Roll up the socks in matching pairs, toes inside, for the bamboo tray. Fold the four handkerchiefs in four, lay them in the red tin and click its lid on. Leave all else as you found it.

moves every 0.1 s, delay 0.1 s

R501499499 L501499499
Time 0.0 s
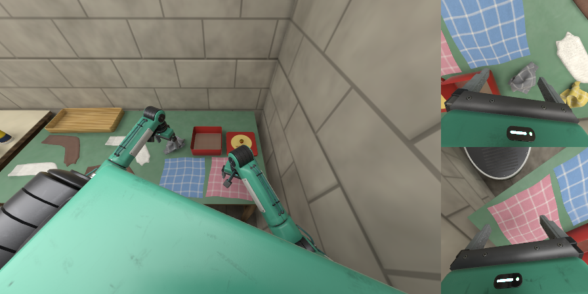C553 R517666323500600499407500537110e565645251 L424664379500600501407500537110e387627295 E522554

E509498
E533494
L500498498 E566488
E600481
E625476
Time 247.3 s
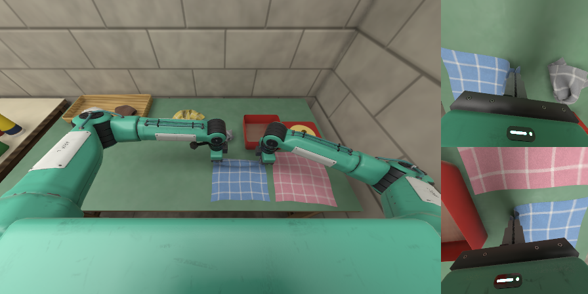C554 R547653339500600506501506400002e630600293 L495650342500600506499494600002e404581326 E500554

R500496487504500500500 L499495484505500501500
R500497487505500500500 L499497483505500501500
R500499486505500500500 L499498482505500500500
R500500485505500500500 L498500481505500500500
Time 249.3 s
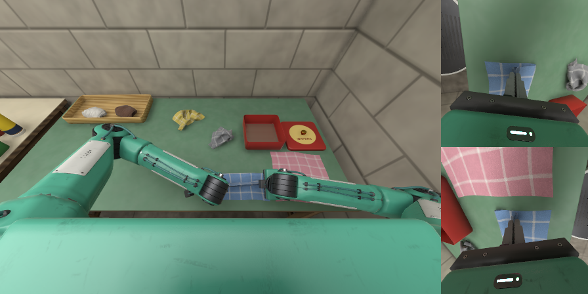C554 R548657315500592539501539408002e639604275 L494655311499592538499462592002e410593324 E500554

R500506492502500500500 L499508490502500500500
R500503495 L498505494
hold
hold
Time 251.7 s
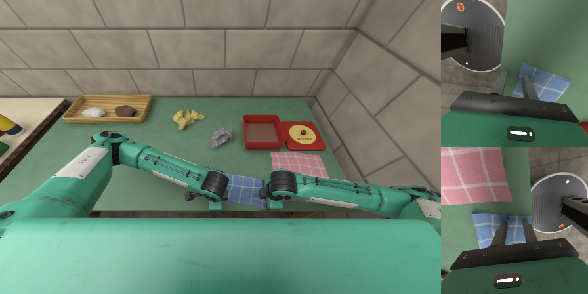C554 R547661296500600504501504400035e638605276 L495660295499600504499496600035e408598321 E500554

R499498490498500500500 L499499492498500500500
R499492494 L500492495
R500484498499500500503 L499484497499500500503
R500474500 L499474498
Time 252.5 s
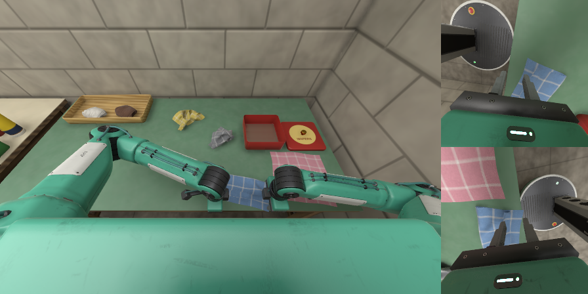C554 R547650292501600500501500400038e638602279 L495649292500600500499500600038e409593324 E500554

R499499499500500500503 L499495499500500500503
hold
hold
hold
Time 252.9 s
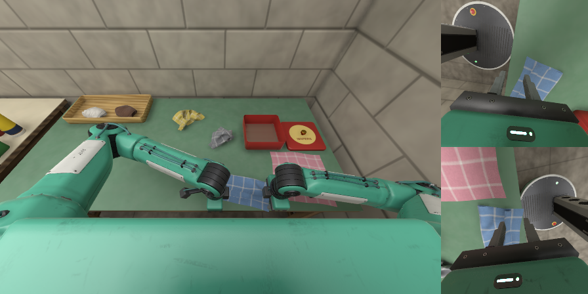C554 R547648292501600500501500400041e638602280 L495644292500600500499500600041e409592325 E500554

hold
R500501503500501500500 L501501506500501500500
R501502508500503500500 L501503514500503500500
R502502512500505500500 L502505521500505500500
R502503515500506500500 L502506525500506500500
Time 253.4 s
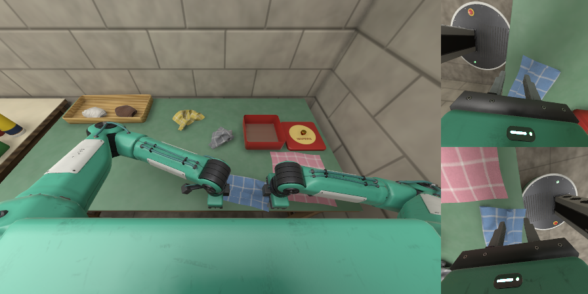C554 R548649295501600500498500400041e638602280 L495645296499600500502500600041e409591325 E500554

R501503518500506500500 L503507528500506499500
R502504519500507500500 L504507531501507499500
R502504519501507500500 L504507532501507500500
R503504518501507500500 L504507532500507500500
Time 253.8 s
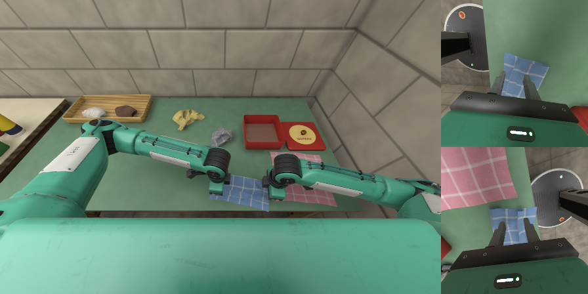C554 R549650302500600499488499401041e638601280 L497648308500600500512500599041e407588325 E500554

R502504517500506500500 L503507529500506500500
R501503515500506500500 L503506525500506499500
R501502511501504500500 L502504519501505499500
R501501508501503500500 L501502514501503500500
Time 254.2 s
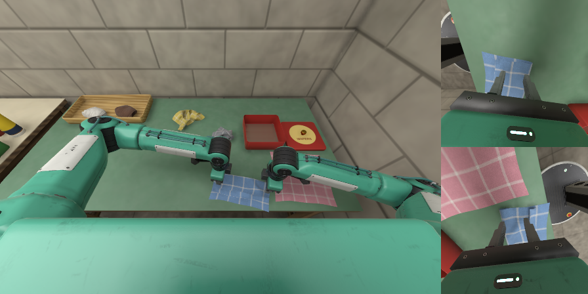C554 R549652310500600500479500402041e638601281 L498651320500600500521500598041e407586326 E500554

L500501507
R499500500500501500500 L500500502
R499500499
hold
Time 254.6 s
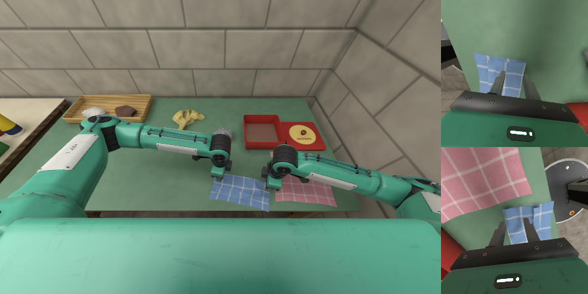C554 R550653311500600500477500403041e637601281 L499652323500600500522500597041e407585326 E500554

hold
R499504499 L500504499
R499509498 L500509498
R499513498 L500513498
R499514499 L500514498
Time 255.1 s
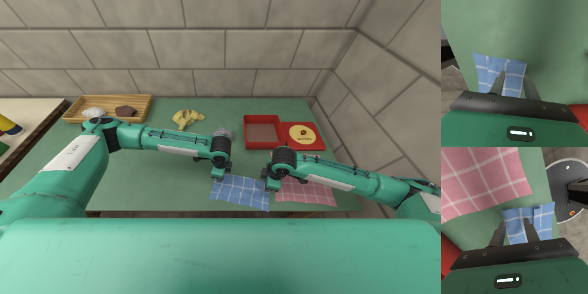C554 R550656311500600500477500403041e637602281 L499654323500600500522500598041e407586326 E500554

R499513499 L500513498
R499510498 L500510498e501502500
R499505498 L499505499
R499501499
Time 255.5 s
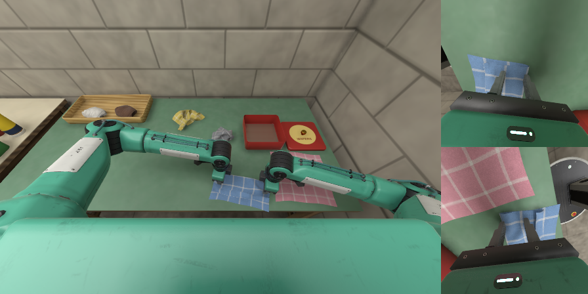C554 R549661311500600500477500403041e637604280 L499660323500600500522500597041e408589325 E500554

hold
R499499499
hold
R499500499 L500501499
R499501499 L500502499
R499502499 L499502499
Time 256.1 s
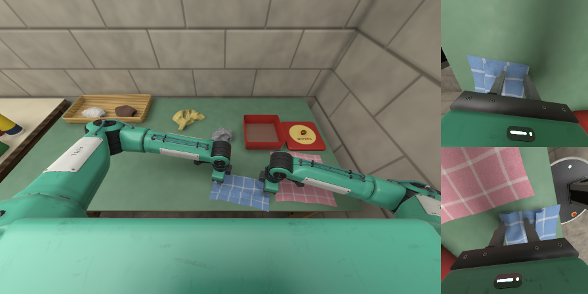C554 R549661311500600500477500403041e637604280 L499660323500600500522500598041e408589325 E500554

R499502499 L499502499
R500502499 L499502499
R500502500 L500502499
R500502500 L500502499
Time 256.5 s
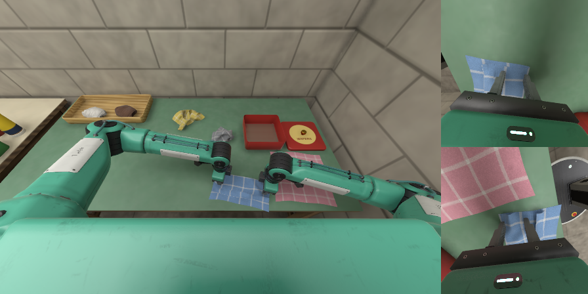C554 R549662311500600500477500403041e637604279 L499661323500600500522500598041e408589325 E500554

R500502499500500500495 L499503499500500500496
R499502498 L499503498
R499502497500500500490 L499503497500500500492
R499502497 L499502496
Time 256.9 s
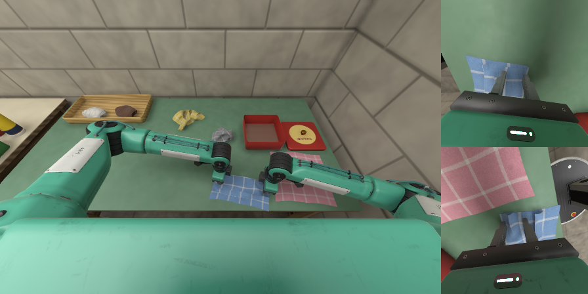C554 R549662311500600499477499403036e637605280 L499661323500600500522500598037e409590325 E500554

R499502497501500500496 L498502496500500499495
R499502496 L498502495
R499502496500500500495 L498502496500500500495
R499502495 L498502496
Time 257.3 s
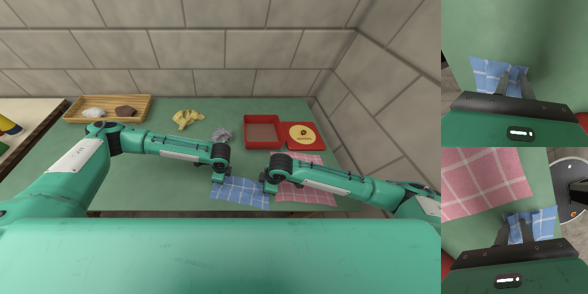C554 R549662310500600500477500403025e637605279 L499661322500600500522500598027e408590325 E500554

R499502496500500500496 L499502496500500500494
R499502495 L498502495
R499502496500500500495 L498502495500500500495
R499502495 L498502495
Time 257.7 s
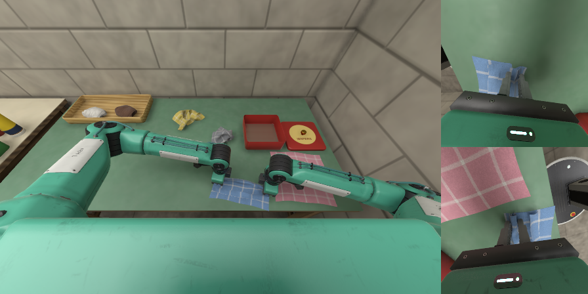C554 R549662309500600500478500403016e637605279 L499661321500600500522500598016e408590325 E500554

R499502496500500500494 L498502496500501500494
R499502495500500499494 L498502496500500500494
R499502496500500499495 L498503496
R500502496500500500495
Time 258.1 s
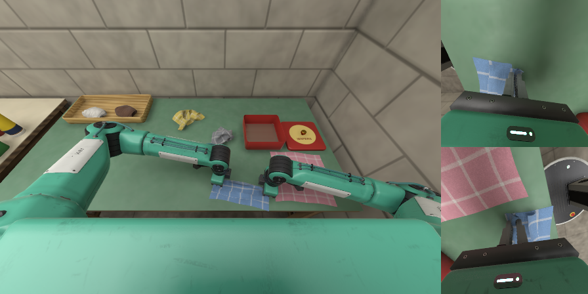C554 R548662307500600500478500403010e637605279 L498661319500600501522499597005e408590325 E500554

R500502497500500500495 L499502497
R500502498
hold
hold
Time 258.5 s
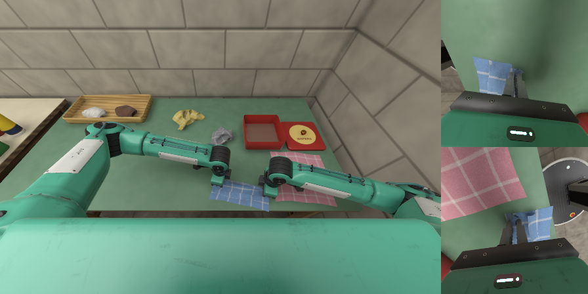C554 R548662307500600500478500402009e637605278 L498661319500600501522499598005e408590325 E500554

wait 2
R500494499 L499494498
R499485500 L499485498
R499477502 L500477499500500500495
R499473503 L500474499
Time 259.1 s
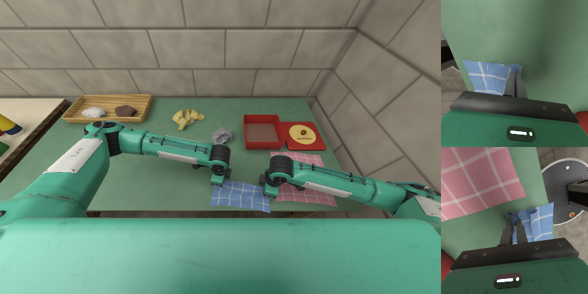C554 R548661307500600500478500403009e637605279 L498660319500600500522500598003e407589325 E500554

R499472504500499500500 L499473500500499500500
R499474505500498500500 L499473499500498500500
R499473508500495500500 L499472499500495500500
R500472510500493500500 L499472498499493500500
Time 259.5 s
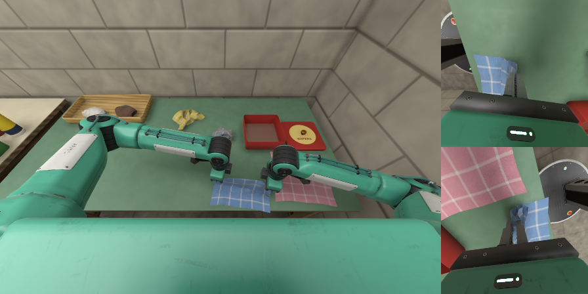C554 R548648309500600500479500402009e637601283 L498648319500600501521499598003e407584327 E500554

R500472511500492500500 L499472498499492500500
R500474511500492500500 L499474498500492500500
R500476510500492500500 L498476497500492500500
R500479509500492500500 L498478497500492500500
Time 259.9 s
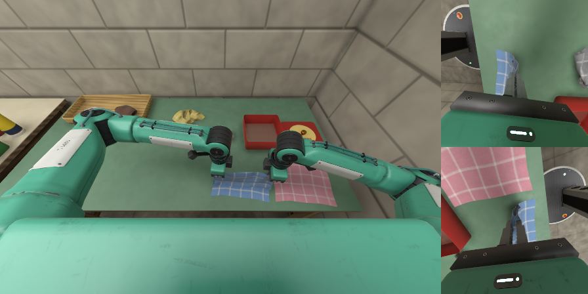C554 R549637314500600500490500400009e636597288 L498636318500600500510500600002e406580328 E500554

R500483508500493500500 L499482498500493500500e500490503
R499488505500495500500 L499488498499495500500
R499493502 L500494499
L499498499
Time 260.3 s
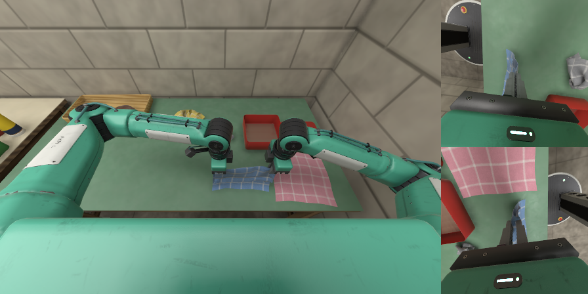C554 R549630318500600500500500400009e636593291 L498628317500600499500501600002e406576329 E500554

L499499499
hold
hold
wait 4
R499502500 L499502500
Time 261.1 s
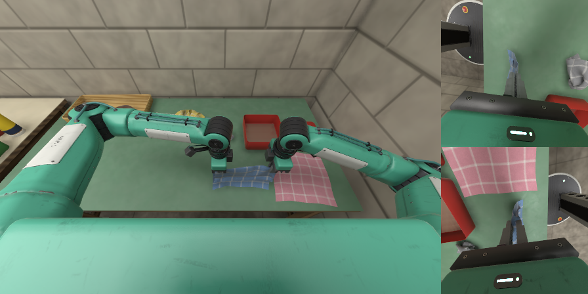C554 R549629318500600500500500400009e636593292 L498628317500600499500501600002e406576329 E500554

R499504502 L499505501
R499506503 L499507502
R500508503 L500507503
R500509502 L500509503501500500500
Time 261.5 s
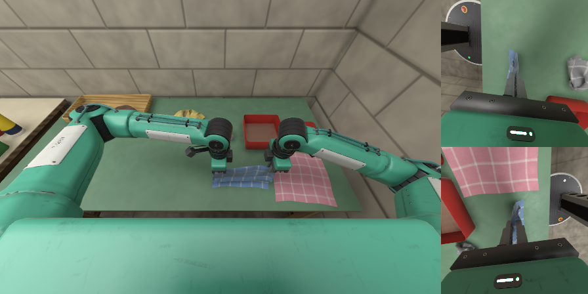C554 R549632319500600500500500400009e636594291 L498630318500600499499501600002e406577329 E500554

R500509502 L500509503
R499509502 L499510502
R499509501 L499510501
R499509499 L499510498
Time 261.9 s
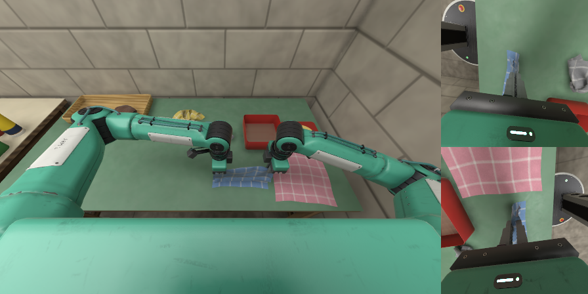C554 R549636320500600500500500400009e636595290 L498635320500600500500500600002e406578328 E500554

R499510496 L499509495
R499510493 L499509492
R499509491 L499508491
R499507491 L499507492
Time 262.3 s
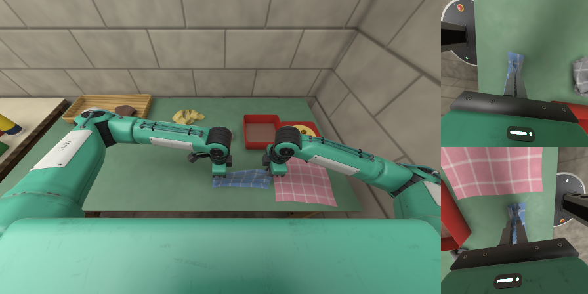C554 R549640319500600500500500400009e636597289 L498638318500600500500500600002e406581327 E500554

R500505493 L500505493
L500503496
R499500498
hold
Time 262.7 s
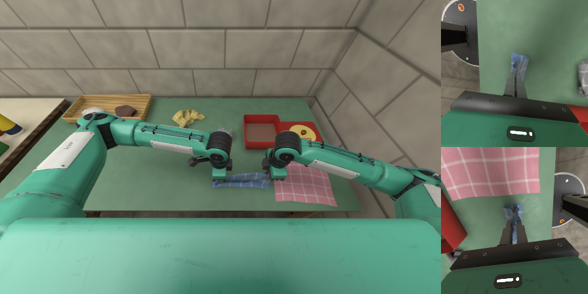C554 R549642316500600500500500400009e636598287 L498641316500600500500500600002e406583327 E500554

hold
hold
hold
R500501497 L498501497
R499503495 L497504494
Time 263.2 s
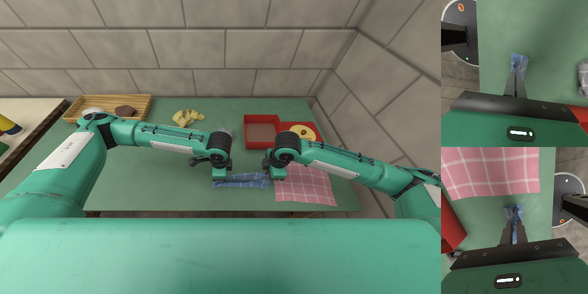C554 R549642316500600500500500400009e636598287 L498641316500600500500500600002e406583327 E500554

R499505493 L497505493
R499506494 L497506494
R500505498 L498506497
R500504501 L498505501
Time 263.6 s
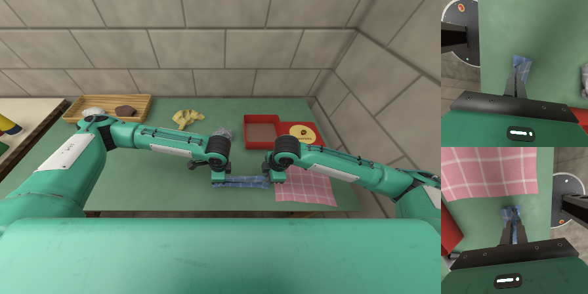C554 R549645314500600500500500400009e637598286 L497644314500600500500500600002e406584326 E500554

R499504504 L499504504
R499504505 L499504506
R499504507 L500504507
R499504508 L500504507
